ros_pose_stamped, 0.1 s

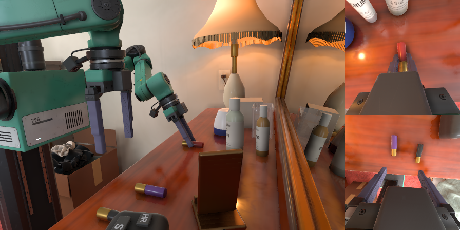R 432 -127 937, 0 0 -100, 0 -100 0, 80. L 476 210 817, 48 -1 -88, -1 -100 0, 19. Camera 713 -472 1076, -39 89 -22, 92 39 -5
right_pose: {position: {x: 0.4321, y: -0.1266, z: 0.9375}, orientation: {x: 1.000, y: 0.000, z: -0.001, w: 0.000}}
right_gripper: {position: 0.0800}
left_pose: {position: {x: 0.4765, y: 0.2102, z: 0.8166}, orientation: {x: 0.969, y: -0.005, z: 0.247, w: 0.003}}
left_gripper: {position: 0.0187}

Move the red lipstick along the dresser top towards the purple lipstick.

right_pose: {position: {x: 0.4322, y: -0.1265, z: 0.9374}, orientation: {x: 1.000, y: 0.000, z: 0.000, w: 0.000}}
left_pose: {position: {x: 0.4765, y: 0.2104, z: 0.8187}, orientation: {x: 0.969, y: -0.005, z: 0.247, w: 0.003}}
left_gripper: {position: 0.0153}
